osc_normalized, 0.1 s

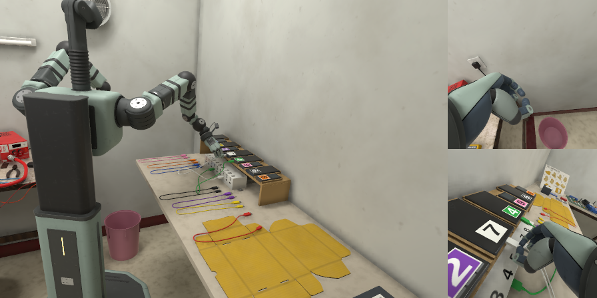R 398 -517 105, 21 -41 -89, -88 -47 1, 0, tips 14 32 90, 16 46 91, 5 37 61, -8 34 54. L 595 136 202, 41 -29 -87, -57 -82 0, 1, tips 15 -30 90, 15 -49 91, 6 -36 62, -8 -34 55. Base. Camera -1002 -581 647, 94 4 -33, 7 -99 8

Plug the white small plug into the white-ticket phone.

[0.008, -0.012, -0.003, -0.004, -0.007, -0.028, 1.00, 0.000, 0.000, 0.000, 0.000, 0.000, 0.000, 0.000, 0.000, 0.000, 0.000, 0.000, 0.000, 0.000, 0.000, 0.000, 0.000, 0.000, 0.000, 1.00, 0.000, 0.000, 0.000, 0.000, 0.000, 0.000, 0.000, 0.000, 0.000, 0.000, 0.000, 0.000, 0.000, 0.000, 0.000]
